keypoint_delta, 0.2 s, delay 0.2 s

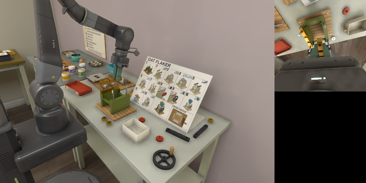R -100 367 843, -18 97 -13, 50 -2 -86, 16. Base. Camera 1431, 1 47 88, 100 -2 0

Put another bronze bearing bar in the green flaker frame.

R543516501504498474494499506 B500500500
